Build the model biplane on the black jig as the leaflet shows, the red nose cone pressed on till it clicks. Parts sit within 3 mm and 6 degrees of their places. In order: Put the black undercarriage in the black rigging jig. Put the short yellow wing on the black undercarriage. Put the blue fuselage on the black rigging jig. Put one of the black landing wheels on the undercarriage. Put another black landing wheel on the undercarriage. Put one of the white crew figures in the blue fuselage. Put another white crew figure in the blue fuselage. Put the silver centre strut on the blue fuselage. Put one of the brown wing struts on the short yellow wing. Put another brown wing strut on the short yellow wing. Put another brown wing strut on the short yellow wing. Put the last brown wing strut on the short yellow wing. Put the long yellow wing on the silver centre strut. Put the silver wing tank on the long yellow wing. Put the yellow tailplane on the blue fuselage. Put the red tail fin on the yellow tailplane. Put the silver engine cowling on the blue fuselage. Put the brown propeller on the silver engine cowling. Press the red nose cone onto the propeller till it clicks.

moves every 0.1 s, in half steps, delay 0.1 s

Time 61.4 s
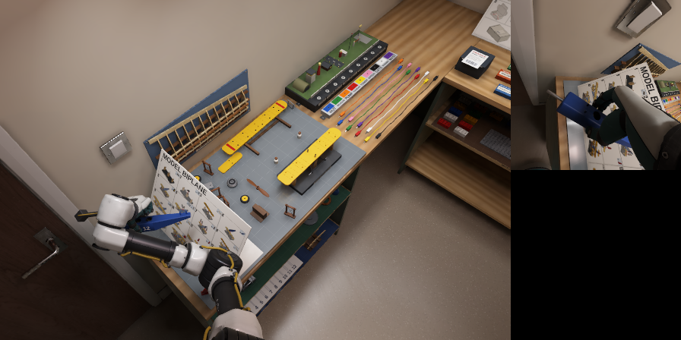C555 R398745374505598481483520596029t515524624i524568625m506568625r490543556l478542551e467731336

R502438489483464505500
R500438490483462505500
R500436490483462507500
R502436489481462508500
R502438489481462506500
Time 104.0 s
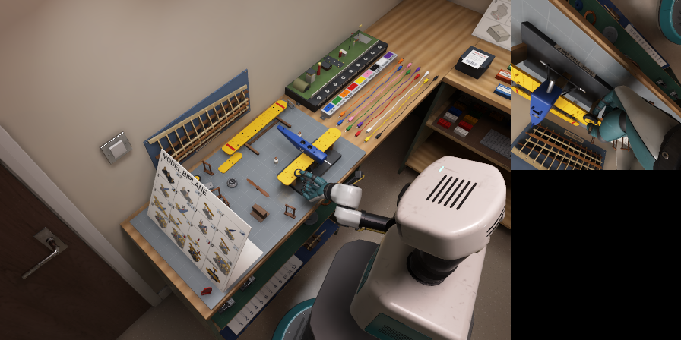C555 R528778436429498570498600501008t515531624i515564625m506543574r490540566l478539560e628752360

Rt499504500i500496500
Rt499504500i500496500
Rt500504500i501496500
Rt500504500i500496500
Rt500501500i500499500
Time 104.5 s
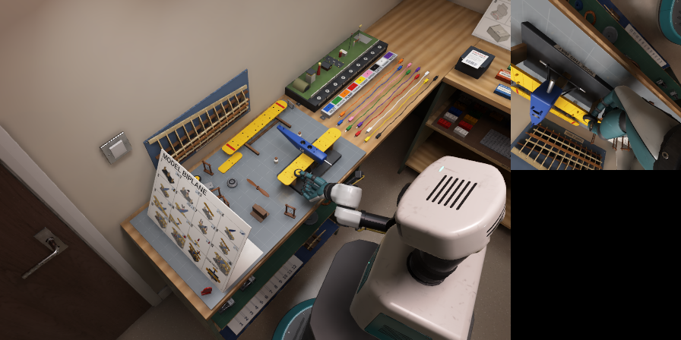C555 R528778436429498570498600501000t515536624i516559626m506543574r490540566l478539560e628752360

Rt501506498i501493498m500500499r500500499l500500499
Rt502513495i503487494m500500497r500500497l501500497
Rt502516494i503483493
Rm500500497r500500497l501501497
Rt501516494i502484494m500500497r500500497l501501497
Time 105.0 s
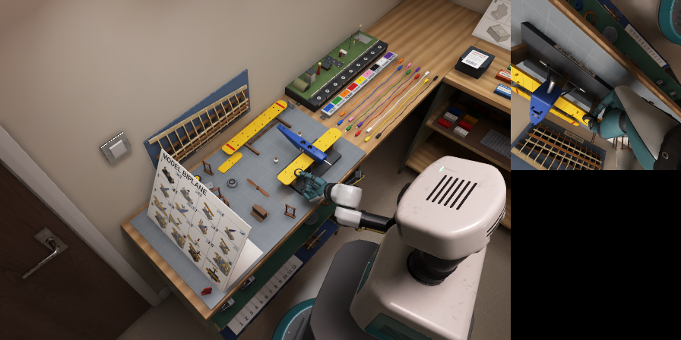C555 R528778436429498570498600501000t515538624i516557625m506543572r490540563l479539557e628752360

Rt502516494m500500497
Rm500500497r500500497l500500498
Rm500500497r500501497l500500498
hold
Rm500500497r500501497l500501498
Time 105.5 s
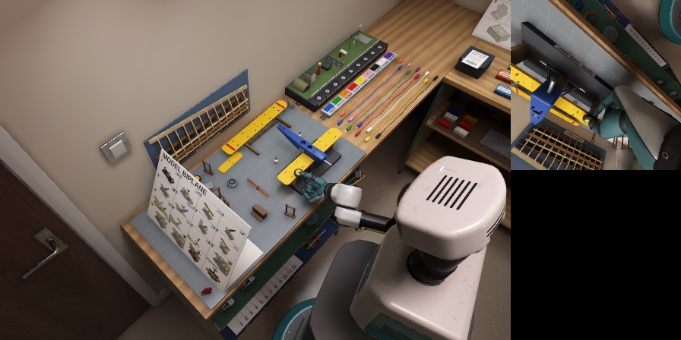C555 R528778436429498570498600501000t515538624i516557625m507544567r490541559l479540554e628752360

R501498496
R506496491m500500497r500501498l500501498
R515492483500500498500
R522488478501500496500
R534482473504500491500m500501499r499501499l500501500
